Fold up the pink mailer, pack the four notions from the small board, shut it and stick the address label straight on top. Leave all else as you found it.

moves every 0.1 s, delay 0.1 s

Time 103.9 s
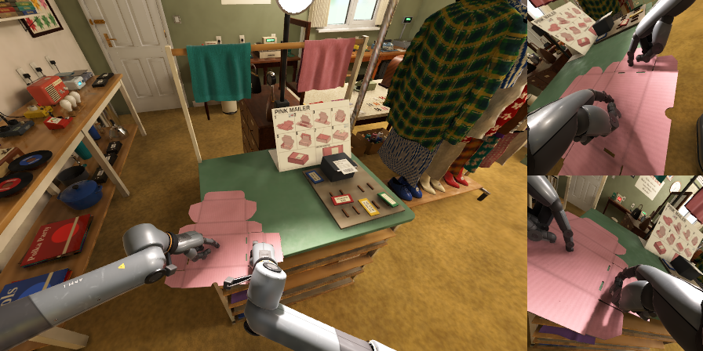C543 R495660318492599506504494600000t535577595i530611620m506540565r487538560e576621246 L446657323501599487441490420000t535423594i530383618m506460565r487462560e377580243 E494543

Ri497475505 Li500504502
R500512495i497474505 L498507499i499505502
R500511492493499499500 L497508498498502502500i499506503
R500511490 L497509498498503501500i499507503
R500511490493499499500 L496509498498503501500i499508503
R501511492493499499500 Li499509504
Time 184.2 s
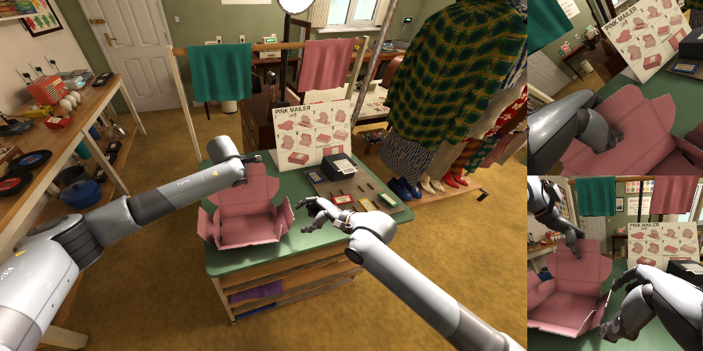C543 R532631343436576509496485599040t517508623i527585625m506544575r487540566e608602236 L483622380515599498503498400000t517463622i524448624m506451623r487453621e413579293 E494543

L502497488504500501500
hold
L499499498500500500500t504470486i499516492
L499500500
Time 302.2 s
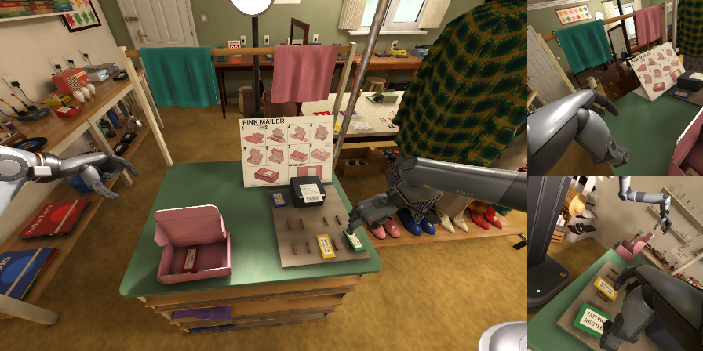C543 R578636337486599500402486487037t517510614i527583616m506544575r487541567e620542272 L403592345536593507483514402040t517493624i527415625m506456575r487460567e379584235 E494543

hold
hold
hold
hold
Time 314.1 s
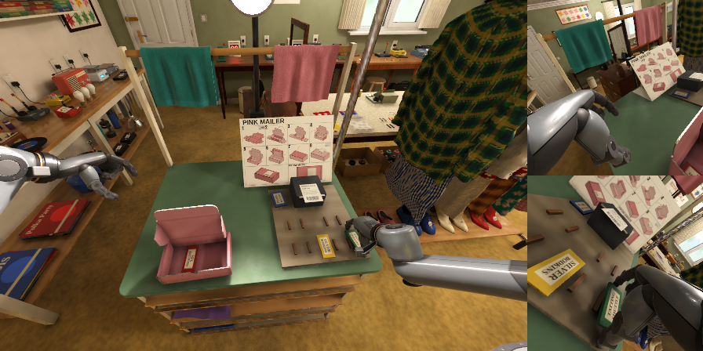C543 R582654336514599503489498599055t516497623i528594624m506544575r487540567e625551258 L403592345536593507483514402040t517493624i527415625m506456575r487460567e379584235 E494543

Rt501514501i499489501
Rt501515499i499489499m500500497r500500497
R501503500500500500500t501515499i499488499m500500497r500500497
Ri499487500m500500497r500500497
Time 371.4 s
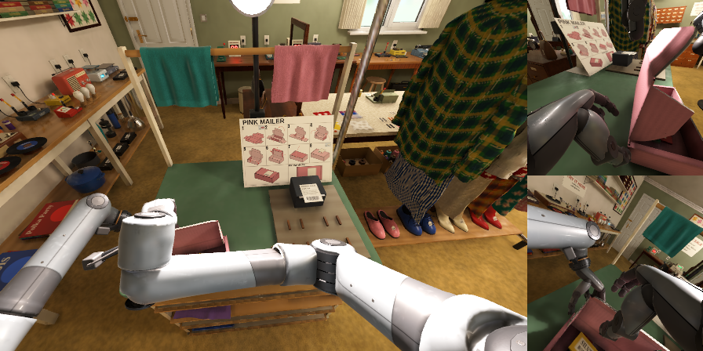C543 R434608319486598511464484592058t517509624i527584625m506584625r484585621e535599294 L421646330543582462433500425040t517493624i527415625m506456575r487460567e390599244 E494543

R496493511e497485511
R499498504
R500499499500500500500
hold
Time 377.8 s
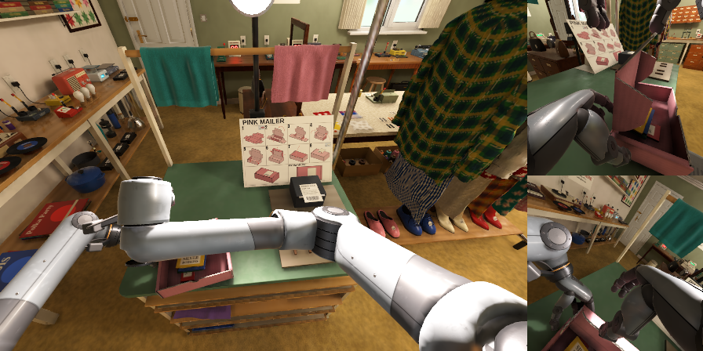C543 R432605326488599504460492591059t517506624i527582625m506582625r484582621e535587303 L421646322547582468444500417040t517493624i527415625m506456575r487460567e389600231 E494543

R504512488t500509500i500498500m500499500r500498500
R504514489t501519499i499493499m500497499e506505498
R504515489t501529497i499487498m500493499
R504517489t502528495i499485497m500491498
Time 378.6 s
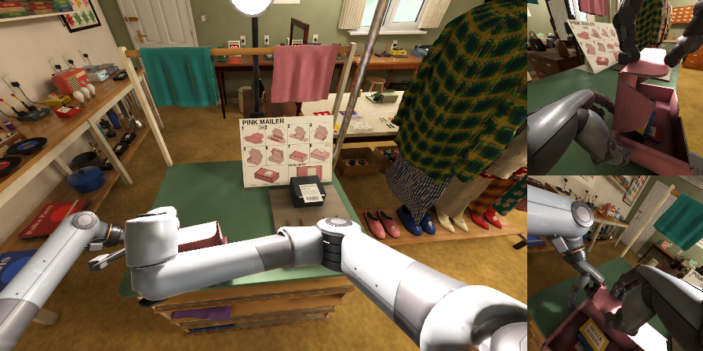C543 R435616315488599504460492591038t517521623i526575625m506575624r485579621e539593300 L421646322547582468444500417040t517493624i527415625m506456575r487460567e389600231 E494543

R504522490m500501500
R503521492496500498500t499497500
R502518495493500497500t498500500
R501511499495500498500t498503500
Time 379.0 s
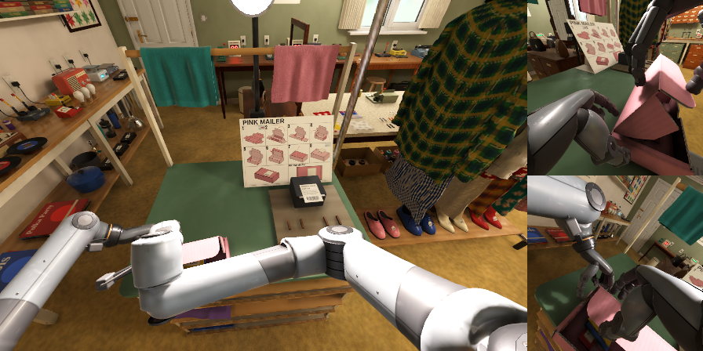C543 R436624311489599502460494592054t518508623i526578625m506578625r485579621e540597298 L421646322547582468444500417040t517493624i527416625m506456575r487460567e389600231 E494543

R501505500498500499500t498505500
Rt498507500e500498502
Rt498507500
Rt499507500 Li500500499
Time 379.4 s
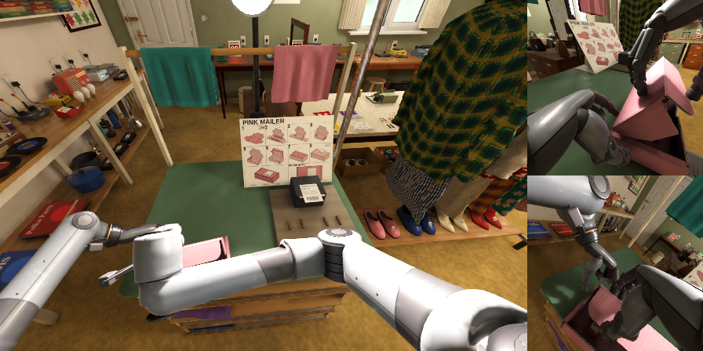C543 R437627310492600497461500592052t517510624i526578625m506578625r485579621e540597297 L421646322547582468444500417040t517493624i527415626m506456575r487460567e389600231 E494543

Rt499507500
Rt500505500i500497500m500498500r500495500
Rt501506499i500494499r501493500
hold
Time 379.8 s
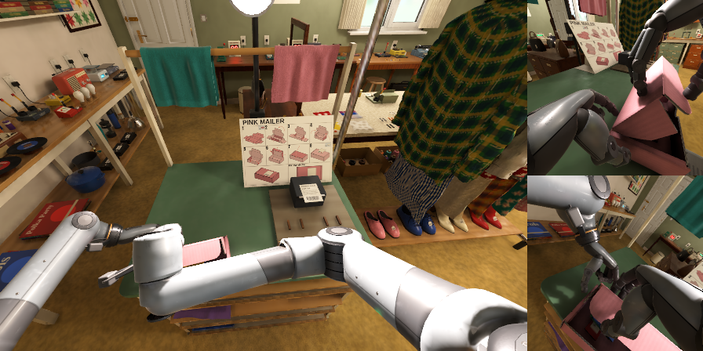C543 R437627310492600497461500592049t516513624i526578625m506578625r485578621e540597298 L421646322547582468444500417040t517492624i527415625m506456575r487460567e389600231 E494543

R500503501498500499500i500496499
R499505501495500498500t500505500
R499507501493501497500t500504500i500498500
R499508501493501496500t500502500i500499500
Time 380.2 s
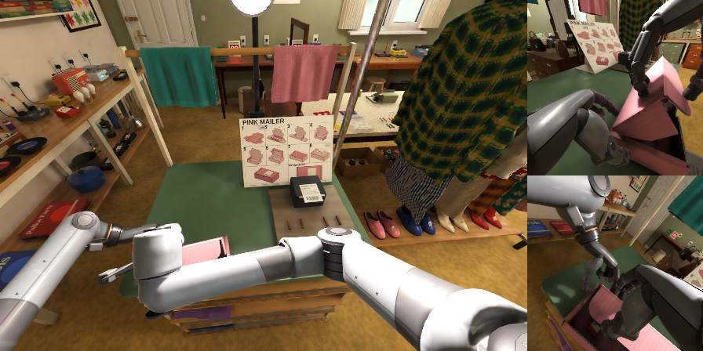C543 R437627310493600493461503592047t517513623i526576624m506577625r485572621e539597298 L421646322547582468444500417040t517492624i527415625m506456575r487460567e389600231 E494543

R499509501495500497500i500501500
R500509500498500499500t500502500m500500499 Li500500501
R501509499501500501500
R501508499502500501500t500509500i500499500
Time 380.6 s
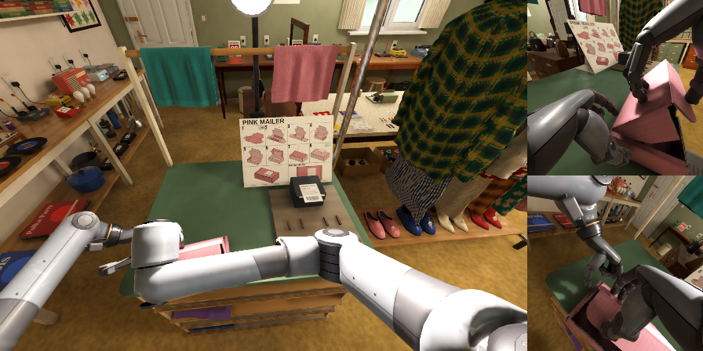C543 R436629310496599487462511592051t516509623i526576624m506577624r485572621e538597297 L421646322547582468444500417040t517492624i527415625m506456575r487460567e389600231 E494543

R501509500503500501500t500511500
R501511500504500501500m500500501
R501512500505500502500r500499500
R501512500505500502500
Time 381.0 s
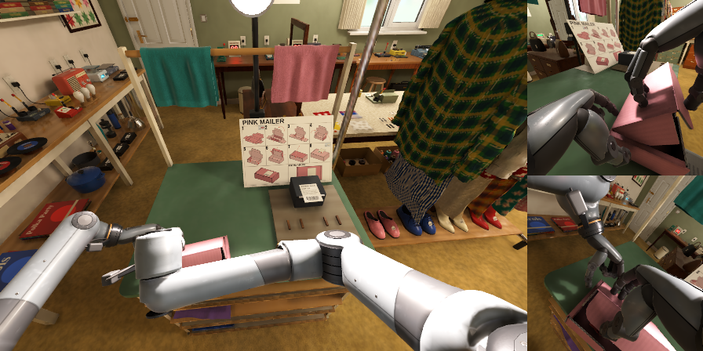C543 R436632309494599492461505592051t516509624i526576624m506577624r485572621e539598297 L421646323547582468444500417040t517492624i527415625m506456575r487460567e389600231 E494543

R501510500503501501500m500499500
Li500501499
R500506502499500500500i500498501m500498500
hold
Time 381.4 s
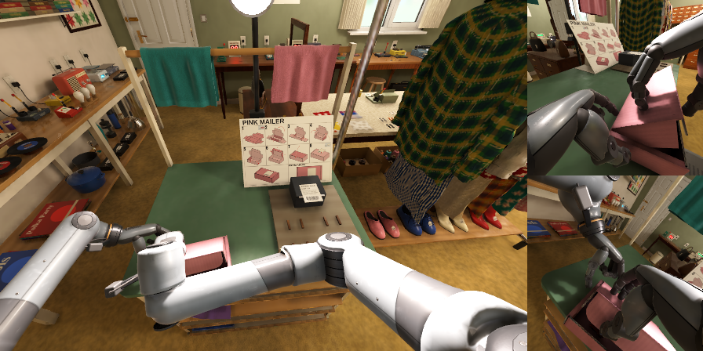C543 R436634309491600498461498592051t516510624i526576624m506578624r485572621e540599296 L421646323547582468444500417040t517492624i527415625m506456575r487460567e389600231 E494543

Ri500498500
R501505501 Li500502500
R501507501501501500500
R501510501504501501500
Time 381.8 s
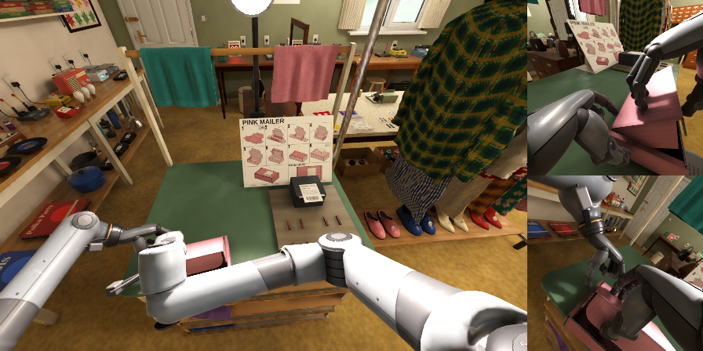C543 R436634309491600498461498592050t516510624i526575624m506577624r485572621e541599296 L421646323547582468444500417041t517492624i527415624m506456575r487460567e389600231 E494543

R500512501505500502500
R500512501505500502500
R500511501504501502500 Li500502501
R501510501503501501500t501508499
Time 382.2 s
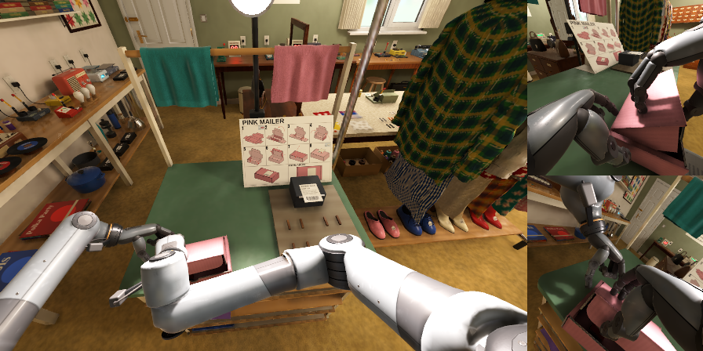C543 R436636309488599506462489592049t516510624i526574624m506577624r485572621e542600295 L421646323547582468444500417041t517493624i527415624m506456575r487460567e389600231 E494543

R501509500502500501500t501508500e503499501
R501509501501500501500t501507500 Li500503500
R501509500i500501500
R501509500t501507500
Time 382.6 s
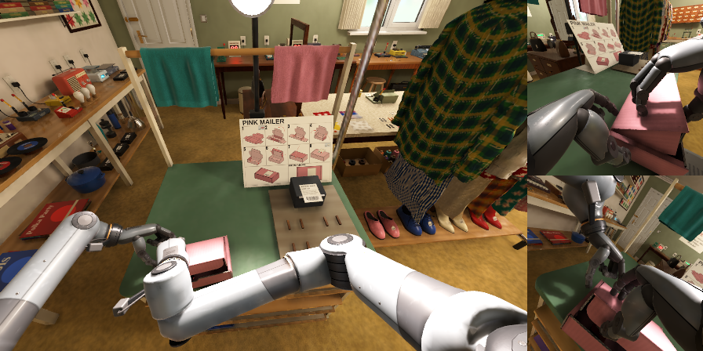C543 R436638309485598512462484591049t516509624i526574624m506577624r485572621e543600295 L421646323547582468444500417041t517493624i527415625m506456575r487460567e389600231 E494543

R501508499t501509499i500500501
R501508499t501510499i500499500
R501508499497500499500r500499500
R501507499496500499500
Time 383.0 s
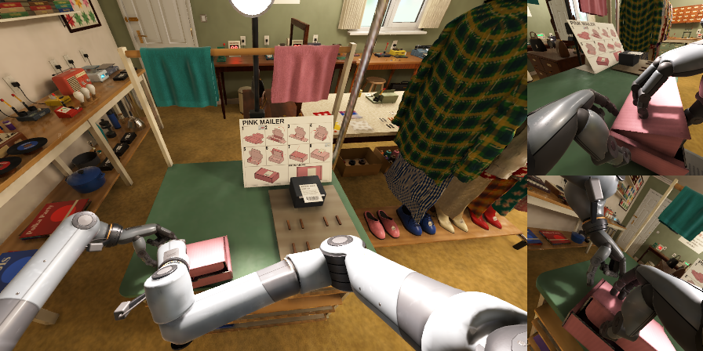C543 R436639308485598512462483591050t517509624i526575625m506578624r485573621e543601295 L421646323547582468444500417040t517493624i527415625m506456575r487460567e389600231 E494543

R501507499495500498500
R501507498494500498500r500499500
Rt500510500i500498500
R501506500496500499500t500512500i500497500m500496500
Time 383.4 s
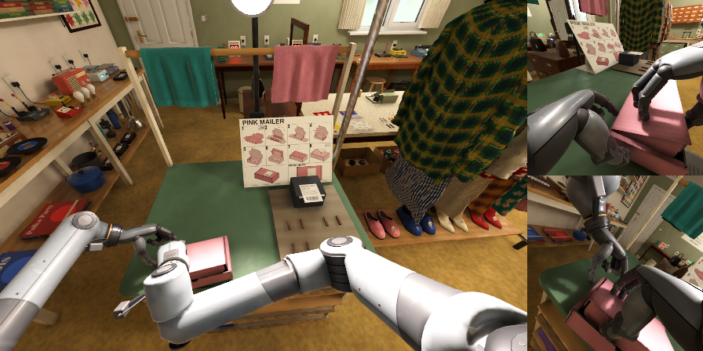C543 R437640307487599509462487591051t517509623i526575624m506579624r485574621e542601294 L421646323547582468444500417040t517493624i527415625m506456575r487460567e389600231 E494543

Rt500513499i500496500
Rt500515499m500495500
Rt500516499i500495500
R501506499496501498500t501517498i500495499
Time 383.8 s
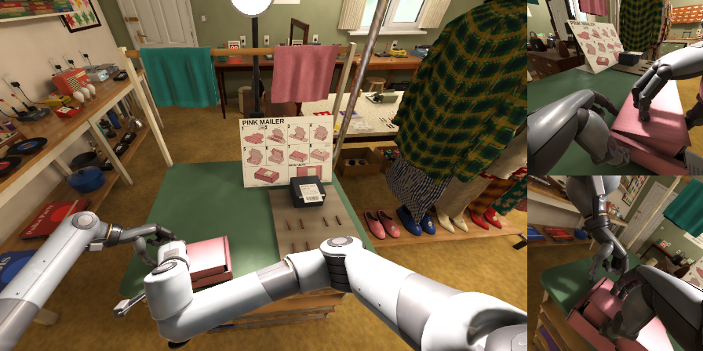C543 R437640307487599507462488592052t517509624i526575625m506580624r485574621e542601294 L421646323547582468444500417040t517493624i527415625m506456575r487460567e389600231 E494543

R502506499493502497500t501518498i500494499m500494500
R502507498492503496500
R503507498492503495500t501515498
R503507498491502495500t501513499i500496499m500493499
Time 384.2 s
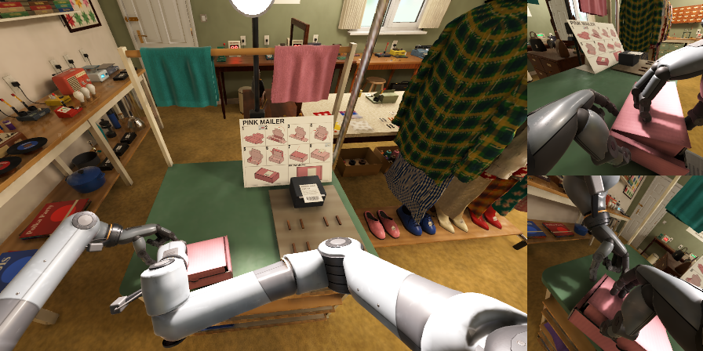C543 R437640306490600503464494593051t517511624i526575624m506583625r485575621e541601294 L421646323547582468444500417040t517493624i527415625m506456575r487460567e389600231 E494543

R503508499490501496500t500511499
R502507500490501497500t500509499i500499500r500499500
R501504501491501497500m500494500 Li500503499
R500503500493500497500t500496501i501506501m500501501r500505500
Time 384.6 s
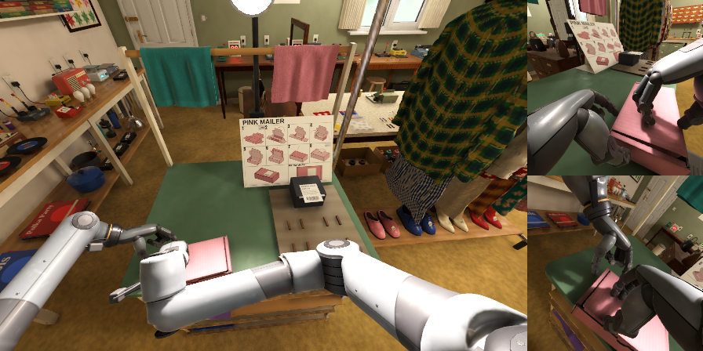C543 R438642306495599491465507594036t517521623i526571624m506576623r485572621e540602293 L421646322547582468444500417040t517493624i527416625m506456575r487460567e389600231 E494543

R500504499494500498500t499494501i501507501m500504502r499507500 Li500499500
R501504499495500498500m500505502
Rt500497500m500505502 Li500498501
Rt500499500
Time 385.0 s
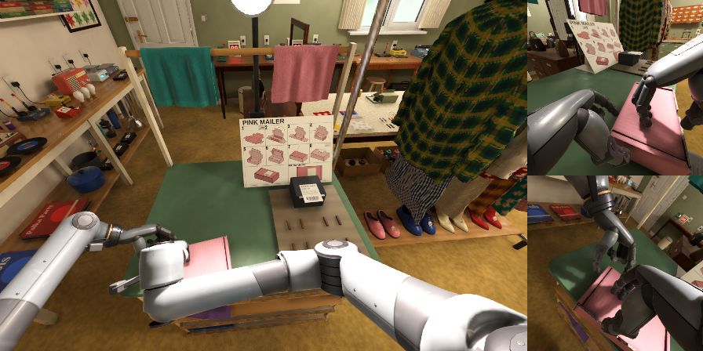C543 R438643305498599484465515593045t517516624i526578625m506577624r485579621e539602293 L421646322547582468444500417040t517492624i527416625m506456575r487460567e389600231 E494543

R500500500500500500500m500504501
Rm500505501
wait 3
R500503501498500500500
R501504501497500499500
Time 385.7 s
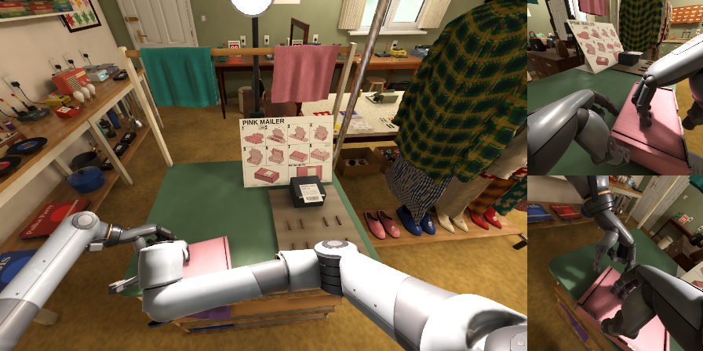C543 R438642305498599484465515593047t517515624i526578625m506579625r485579621e538601293 L421646322547582468444500417040t517492624i527415625m506456575r487460567e389600231 E494543

hold
hold
R501505501 L491491506t500499500i500501500
L480480510501501501500t500493500i499507500
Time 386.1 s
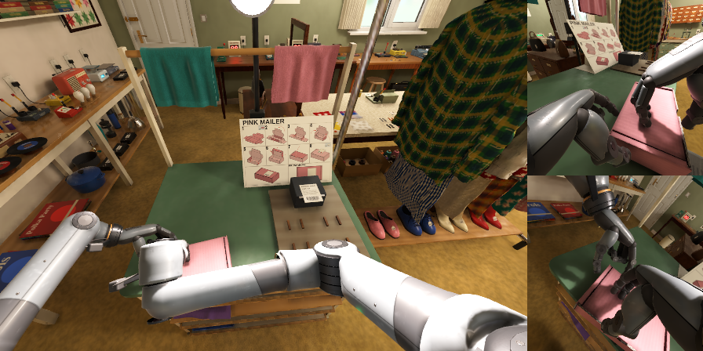C543 R438642305499598482465516592047t517515624i526578625m506579624r485579621e538601293 L421646323547582468444500417040t517492624i527415625m506456575r487460567e389600231 E494543

R501505500 L471469506506504505500t500489500i499510500
R501505501m500504502 L464463498512507509500t500490500i499511500
R502505503 L460458491517511512500t500492500i499512500
R503505506 L461459488518512513500t500493500i499507500
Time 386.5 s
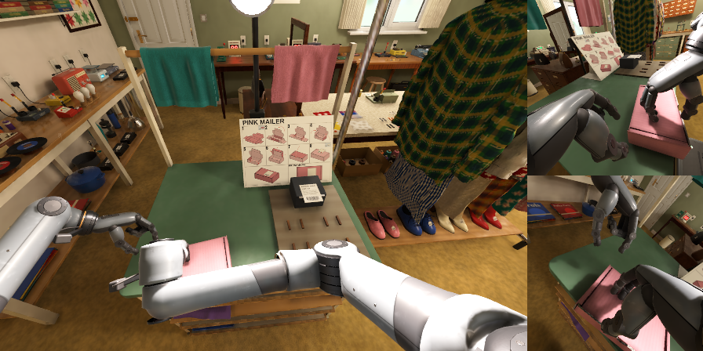C543 R438643306499598482465516592046t517515624i526577625m506577624r485579621e538601293 L407632324537590476437505422025t517482624i526426625m506456575r487460567e385594231 E494543

R504505510 L473472492513508510500t500501500i499505499
R506505514m500507503 L488488497506504505500t501488497i499515495m500500498r500500498
R507505517i500502500 L497497501t500498500i500501500m500500501r500499500
R506505518i500503500m500508503 Lt500496500m500500501r500500501
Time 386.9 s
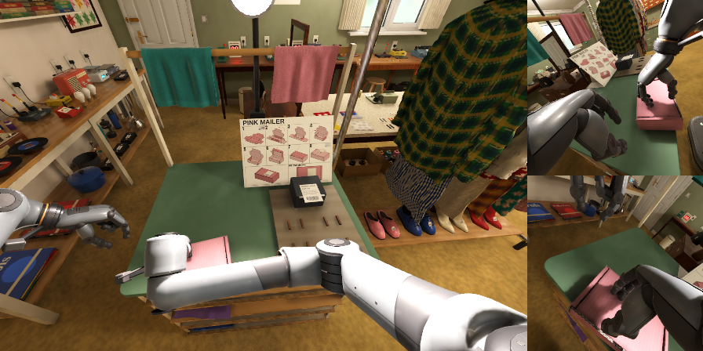C543 R439642310499598482465516592044t517515624i526577625m506575624r485579621e539601294 L397622321524596489429509430011t517475623i525439623m506456574r487460566e381589226 E494543

R506505517499501499500m500510502 Lt501493499i500503499m500500499r500500499
R505506516m500512502 Lt500500501i500497500m500499500r500500501
R505506513i500503500 Lm500500501
R505506511i500504500m500513502 Lt499504501m500500501r500500501
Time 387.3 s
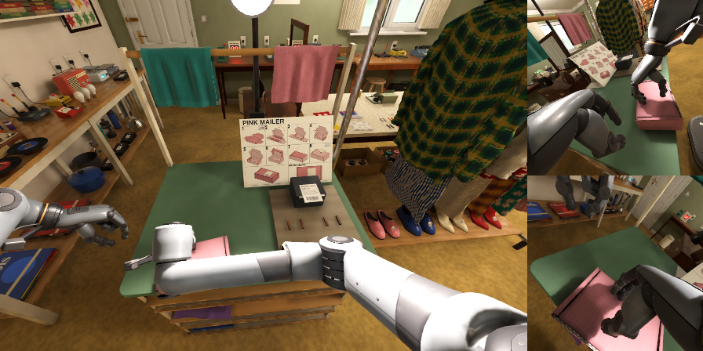C543 R440642315499598482465516592044t517515624i526577624m506575624r485579621e540600295 L397622321524596488429509430009t517472623i525437624m506456574r487460566e381589226 E494543

Rm500513502 Li500498501
Rm500513503
Rm500513503
Rm500514503 L499501501
R502505503i500502501
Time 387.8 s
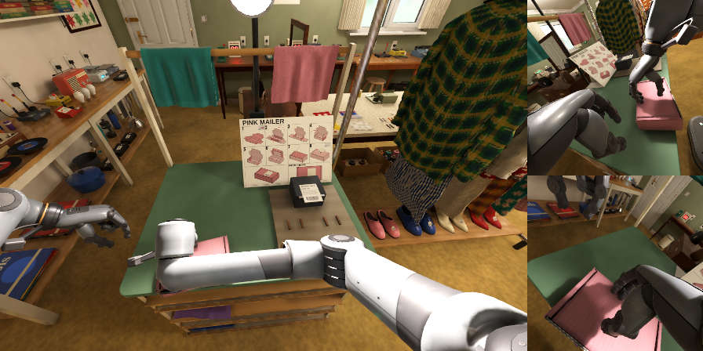C543 R441642317499598482465516592046t517515624i526579624m506576624r485579621e541600296 L397622321524596488429509430014t517475624i525433625m506456575r487460567e381589226 E494543

R502499501501500500500m500515503
R502492498504500501500
R502492487511500504500i500498500
R502495477518500507500m500495499e511505497
